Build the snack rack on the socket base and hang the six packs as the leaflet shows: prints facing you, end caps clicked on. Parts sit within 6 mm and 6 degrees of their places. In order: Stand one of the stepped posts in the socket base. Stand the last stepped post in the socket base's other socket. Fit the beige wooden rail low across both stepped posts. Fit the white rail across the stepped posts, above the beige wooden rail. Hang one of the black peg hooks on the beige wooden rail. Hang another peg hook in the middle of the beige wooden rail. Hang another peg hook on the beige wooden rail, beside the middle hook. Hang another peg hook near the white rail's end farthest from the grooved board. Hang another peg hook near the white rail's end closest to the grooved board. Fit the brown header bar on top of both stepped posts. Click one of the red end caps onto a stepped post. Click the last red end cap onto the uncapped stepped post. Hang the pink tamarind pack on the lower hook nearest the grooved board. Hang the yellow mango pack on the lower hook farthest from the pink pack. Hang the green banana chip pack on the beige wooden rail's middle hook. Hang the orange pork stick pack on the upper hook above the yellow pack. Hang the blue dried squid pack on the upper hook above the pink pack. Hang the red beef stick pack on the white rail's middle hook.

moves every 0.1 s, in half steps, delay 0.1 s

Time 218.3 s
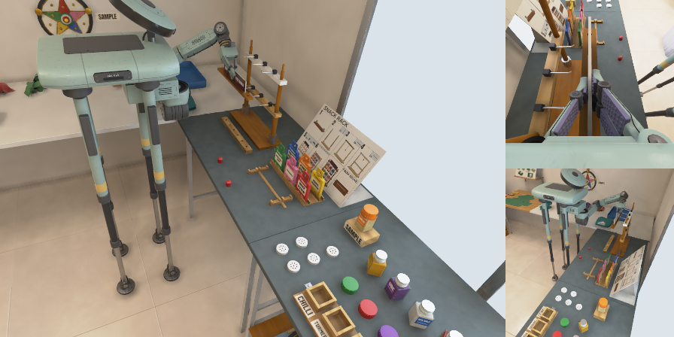C539 R495669650532565431409500458005e400676668

R513422478499502503500
R514410475e532436494
R518404474e535430491
R522404473500500500500e541434489
R531410476e552438489
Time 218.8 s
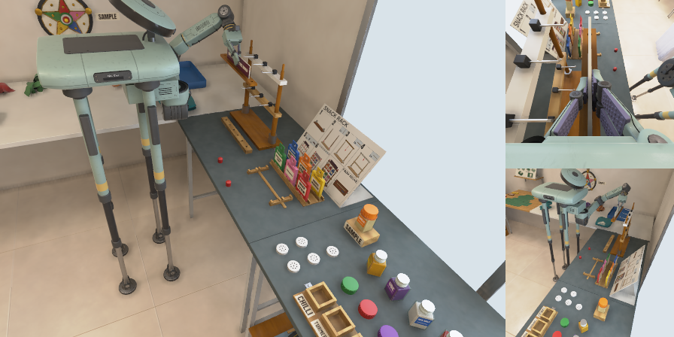C539 R498647644530565430409498459005e408661667

R544416480e557442487
R558422483499500496500e567444486
R566430488500498496500
R564444495
R558458500
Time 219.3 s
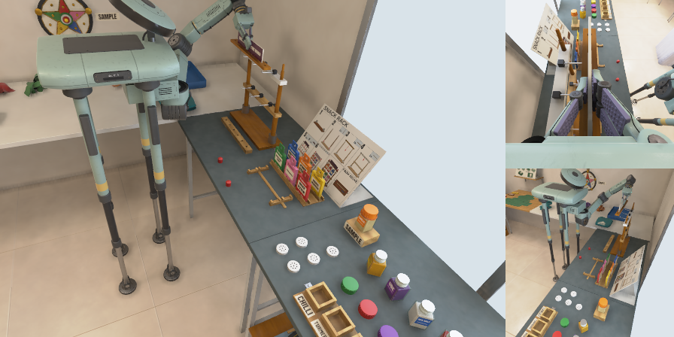C539 R512626639531565430409499459005e425645663

R544474505499498498500
R530486506e535498496
R515492505e519504499
hold
hold
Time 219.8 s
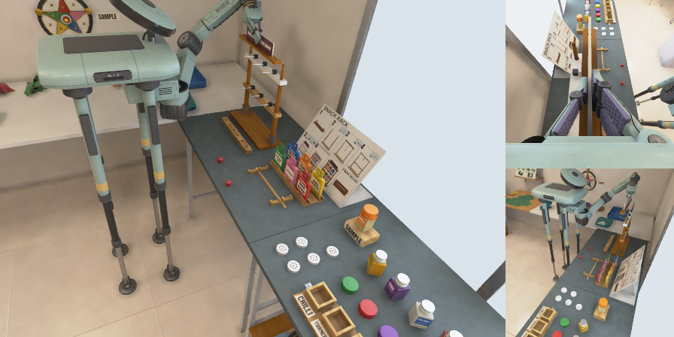C539 R521621640532564430409499458005e437641660

hold
R500500500
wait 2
R514498508
R529496515
R541496519
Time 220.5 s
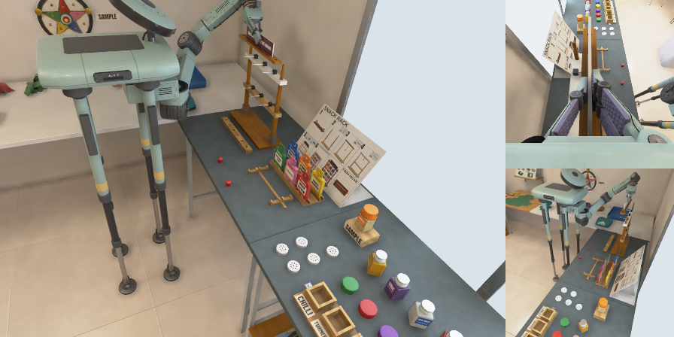C539 R521621641532564430409500458005e439641660

R541498519
R533504515
R526510512
R514512508
R503514503
